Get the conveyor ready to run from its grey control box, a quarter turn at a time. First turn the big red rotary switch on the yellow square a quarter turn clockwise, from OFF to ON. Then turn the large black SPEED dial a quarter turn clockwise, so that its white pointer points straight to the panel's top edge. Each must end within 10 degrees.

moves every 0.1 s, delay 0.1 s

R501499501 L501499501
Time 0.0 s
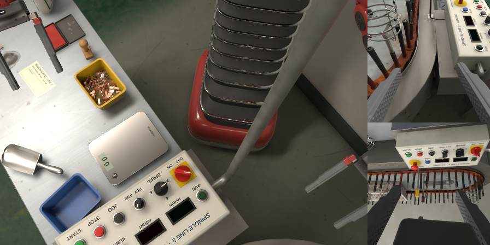C571 R425668329533566432591495540080e435644405 L570699271431555454439491579080e626687344

R502501501 L501502501
R502508501e500509499 L501509501e499509499
R502517501e500518499 L501518501e499519500
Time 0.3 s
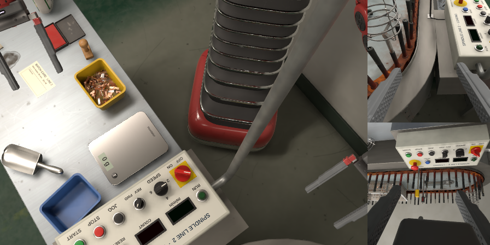C571 R425668329533566433591495540080e435644405 L570700271431556454439491579080e626687344

R501526501e500527499 L502527501e500527500
R501530501e501530499 L501530501e499529500
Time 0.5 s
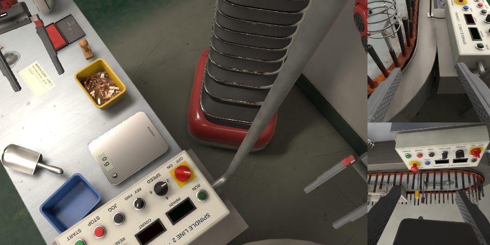C571 R425671329533566433591495540080e435647405 L570702271431556454439491579080e626689345

R501529501e501529499 L501529501e500528500
R501523501e499525500 L501523501e500526499
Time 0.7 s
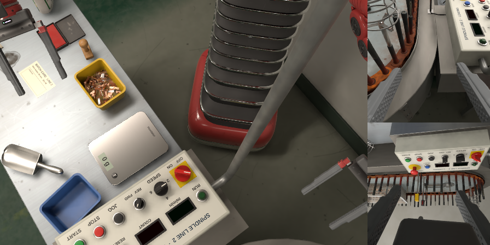C571 R425676329533566433591495540080e436652405 L570708271431556454439490579080e626694345

R501514501e497518500 L501515501e500519497
Re498509500
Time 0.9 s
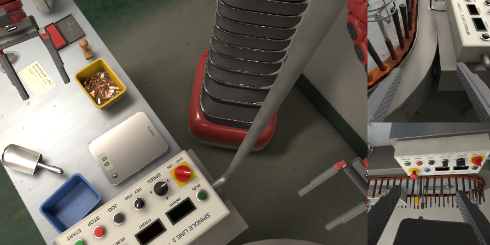C571 R425681329533566433591495540080e436657405 L570713271431556454439490579080e626699345

hold
hold
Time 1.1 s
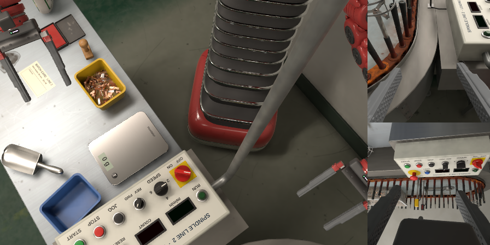C571 R425683329533566433591495540080e435659405 L570715271431556454439491579080e626702344

hold
hold
R500506487496496509466
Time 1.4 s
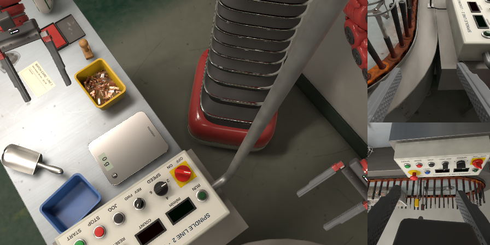C571 R425683329533566433591495540080e435659405 L570714271431556454439491579080e626702344

R500513472492492519500e519519467
R502519456487487530500e534533446
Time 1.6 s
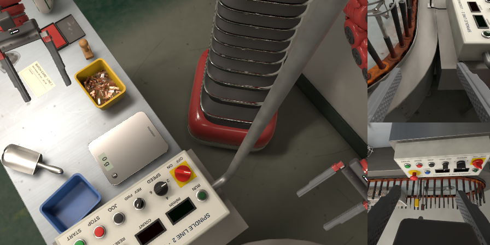C571 R425683328532566432591497541076e435659404 L570715271431556454439491579080e626702344

R505522451485485535500e544540437
R511524452485483538500e549540438
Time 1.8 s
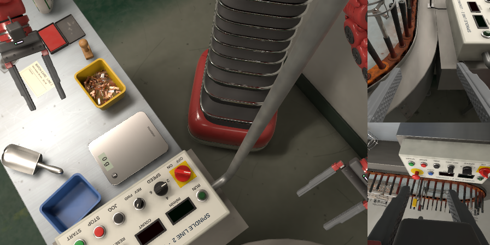C571 R425686321527566430587514547047e440664396 L570714271431556453439491579080e626702344

R516524458486481540500e552540445 L502499501
R522524465487480542500e553540454 Le500500500
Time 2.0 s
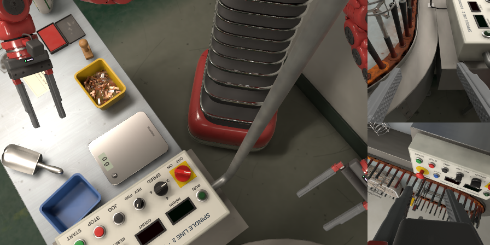C571 R426690312520564426577537553046e448671386 L570715271431556454439490579080e626702344

R526524470488478543500 L502498502
R531523475489477544500
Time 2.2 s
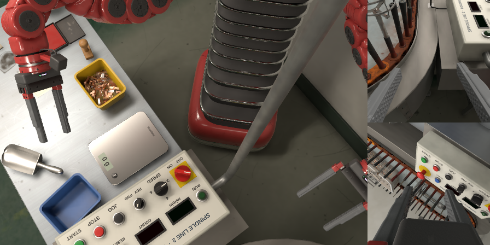C571 R429694306515561422559558557046e457677378 L570715271431556454439490579080e626701345

R534522479490475545500
R537521484491473545500 L500499501
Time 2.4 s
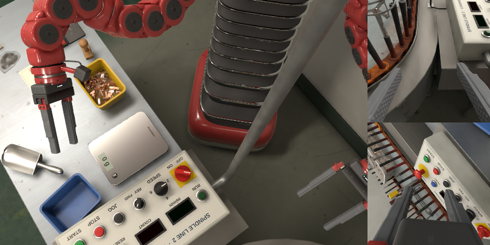C571 R434699301510559420534574558046e465684373 L571715271431556454439490579080e626702345

R538519488491471544500
R539517491492470543500
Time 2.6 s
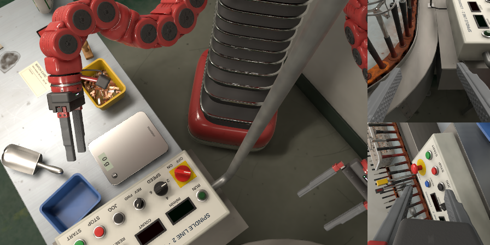C571 R440703298507556418504582556046e472691372 L571715271431556454439490579080e626702344

R540516493493468542500
R540514495493468541500
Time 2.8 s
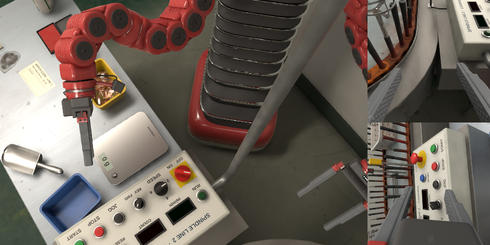C571 R446706296508553416473582550046e477697373 L570715271431556454439490579080e626702345

R540512496494467540500
R540509498494466538500 L501499501
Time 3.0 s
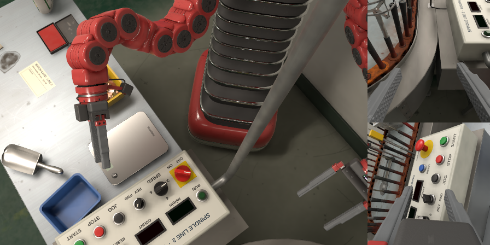C571 R453709295511552416445574539046e480701374 L570715271431556454439490579080e626702344

R540508499495466536500
R539507502496465534500e486508510
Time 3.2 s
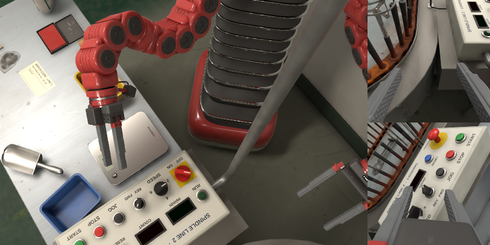C571 R460711294515552416423560523046e481704376 L570715271431556454439490579080e626702344

R539507503497465533500e475504514
R537505506498465531500e467498515
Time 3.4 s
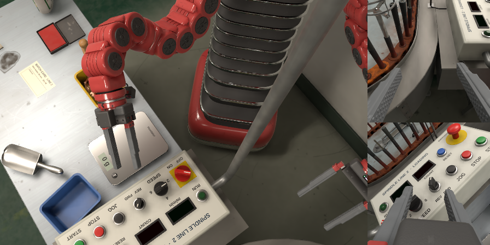C571 R467712294521554418410542505046e480706377 L571715271431556454439490579080e626702344

R536504508498465530500e468489511
R535503510499465528500e471482507
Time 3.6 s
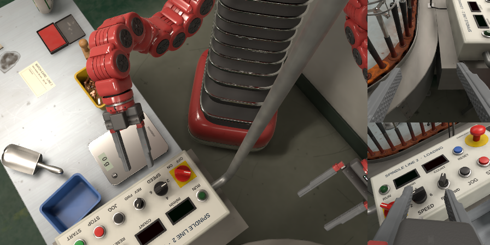C571 R474713295527557422404524485046e475706380 L571715271431556454439490579080e626702344

R534502512499466528500e475476503
R532501514500466526500e478471500
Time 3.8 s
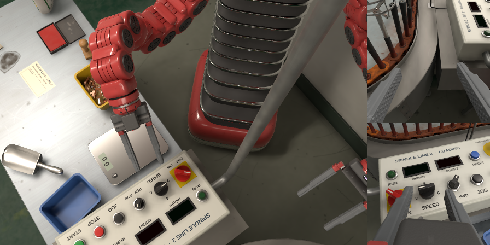C571 R480714296532562428407507465046e470704382 L571715271431556454439490579080e626702344

R529499515500468525500e483468497
R524498514501472520500e488470494
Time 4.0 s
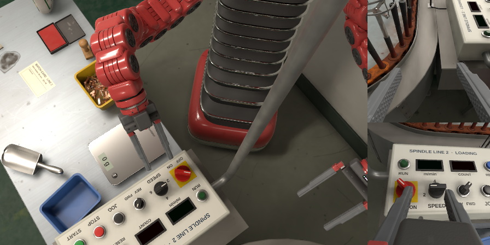C571 R485715299535567434416492447046e466699382 L571715271431556454439490579080e626702344

R519498512501478516500e494476494
R512499509501486509500e497486495
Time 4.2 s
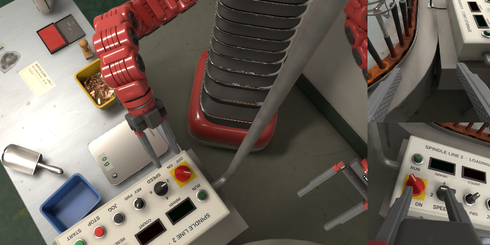C571 R490715301537572441428481433046e463694382 L571715271431556454439490579080e626702344

hold
hold
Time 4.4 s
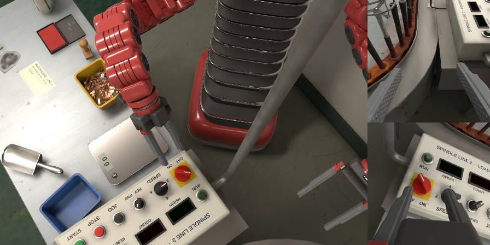C571 R492715303537575445438477425046e463690381 L571715271431556454439490579080e626702345

hold
hold
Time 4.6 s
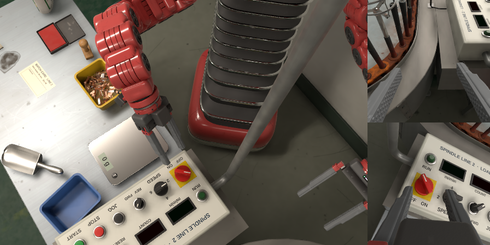C571 R492715303538575446439477424046e463690381 L571715271431556454439490579080e626702344

hold
R501498501
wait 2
R500498502
hold
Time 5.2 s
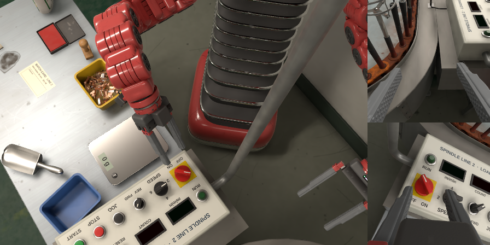C571 R493715303538575446439477424046e463690381 L571715271431556454439490579080e626702344

hold
hold
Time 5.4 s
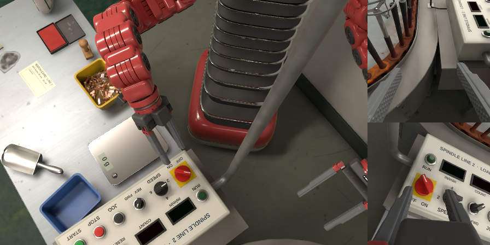C571 R493715303538575446439477424046e463690381 L571715271431556454439490579080e626702344

R507515492e505502498
R513530484500501500500e514510495
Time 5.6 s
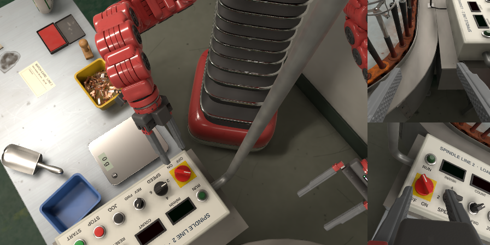C571 R493715303538575446439477424046e463690381 L571715271431556454439490579080e626702344

R516538480
R513533483500501501500
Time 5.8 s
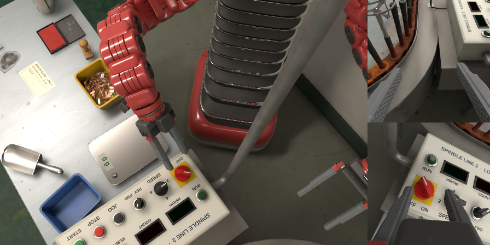C571 R495721300538575446439477424046e464691381 L571715271431556454439490579080e626702345

R509523488
R506515493
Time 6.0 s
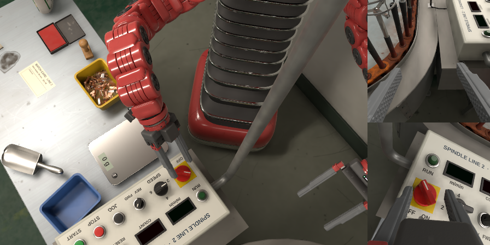C571 R497726297538576446438477425046e467694379 L571715271431556454439490579080e626702345

R503508497 L500498501
hold
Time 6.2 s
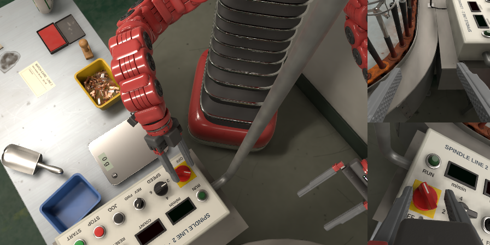C571 R498729295537576446439477425046e469696378 L571715271431556454439490579080e626702345

hold
hold
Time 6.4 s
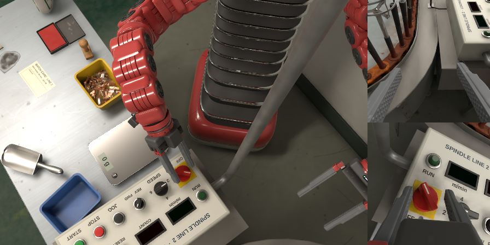C571 R498729295537576446438476425046e470696378 L571715271431556454439490579080e626702344

R500499501500500500460
R500499501500500500460
R501499501500500500460
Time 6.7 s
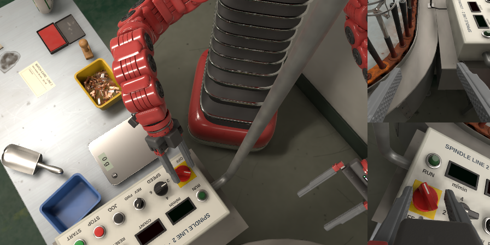C571 R498729295537576446438477425045e470696378 L571715271431556454439490579080e626702344

R501499501500500500462
hold
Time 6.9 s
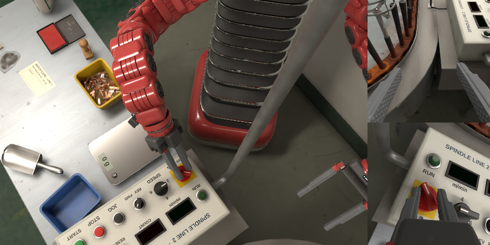C571 R498729295537576446439476425019e470696378 L571714271431556454439490579080e626702344

hold
R501499501500501500500
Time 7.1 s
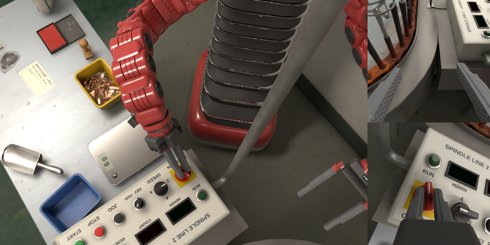C571 R498729295537576446438477425013e470696378 L570714271431556454439490579080e626702344

R500499500500507499500
R500499500501513498500
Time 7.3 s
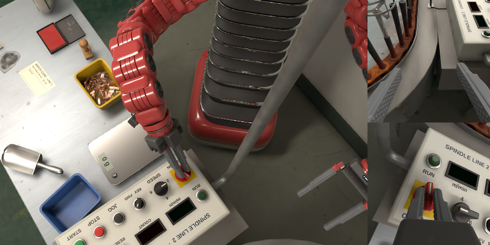C571 R498729295537576446438477425012e470696378 L570715271431556454439490579080e626702344

R500499500501519497500
R499499499501521496500
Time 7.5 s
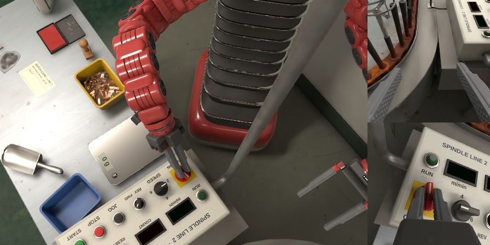C571 R498729295533576444431479430012e470696379 L571714271431556454439490579080e626702344

R499499499501522495500
R499499499502523494500 L500499501
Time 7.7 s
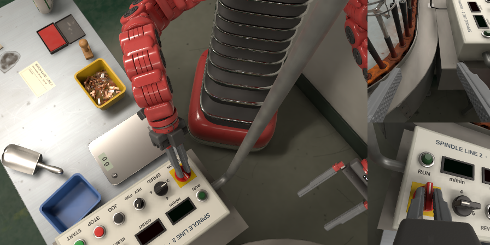C571 R498729295527576441423481440012e471696381 L571714271431556454439490579080e626702344

R499499500501523494500e506497505
R499500500501524495500
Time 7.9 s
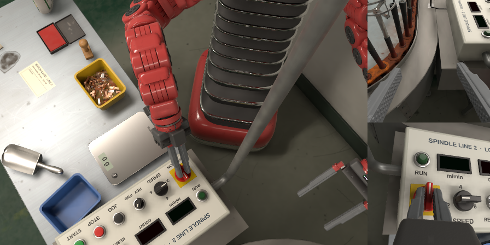C571 R498729295522576439414485451012e472696382 L571714271431556454439490579080e626702344

R499500500500523495500
R499500500501523495500
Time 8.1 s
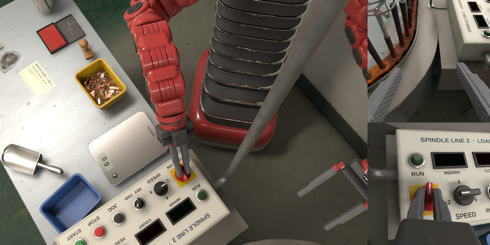C571 R498729295515576436408487463011e473695383 L571715271431556454439490579080e626702344

R499500500500523494500
R499500500500523494500
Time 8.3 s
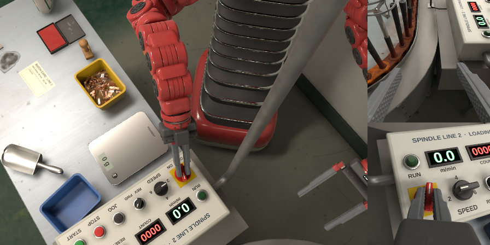C571 R498729295508575435403490476011e475695383 L571715271431556454439490579080e626702344

R499500500500523494500
R499500500500523495500
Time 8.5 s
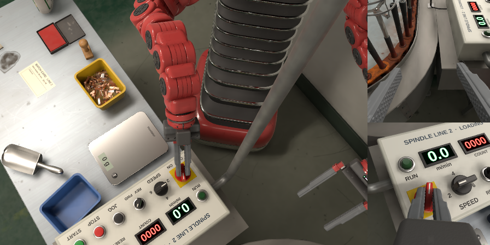C571 R497729295502575434401494490010e477695382 L571715271431556454439490579080e626702344

R499500500500520495500
R499500500500517496500
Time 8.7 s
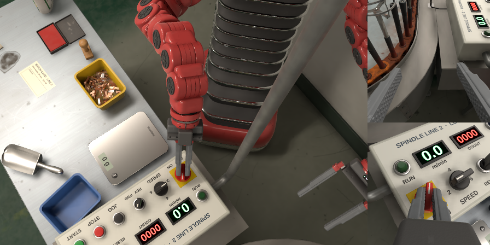C571 R497729295495575434400497504010e480696381 L571715271431556454439490579080e626702344

R499500500500510497500
hold
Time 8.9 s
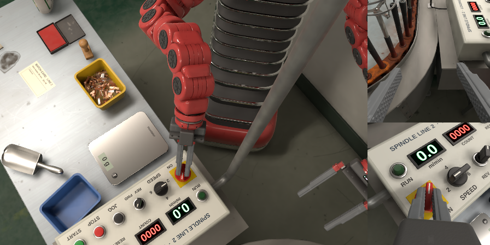C571 R497729295490575435401499514010e482697380 L571715271431556454439490579080e626702344

hold
hold
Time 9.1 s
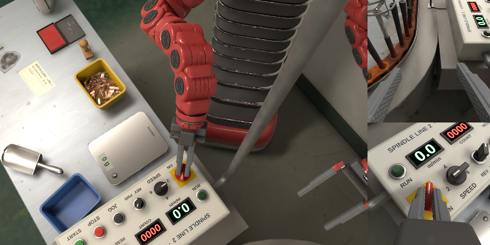C571 R497729295489575435401500516010e483697379 L571714271431556454439490579080e626702344

R500500500500500500540
R500500500500500500540
R500500500500500500540
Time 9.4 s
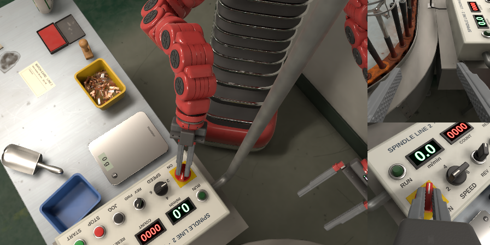C571 R497729295489575435401500516011e483697379 L571714271431556454439490579080e626702344

R499499501500500500527
hold
